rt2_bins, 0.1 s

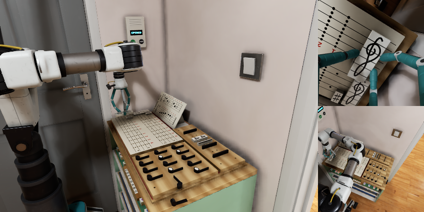R 444 208 851, 0 0 -100, -5 100 0, 39, tips 0 -31 200, 17 16 198, -17 16 198. Base. Camera 280 -841 1249, 33 88 -34, 93 -37 -5

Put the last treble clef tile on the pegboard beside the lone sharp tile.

0 127 131 126 128 128 128 200 128 128 128 127 128 128 129 128 128 128 128 128
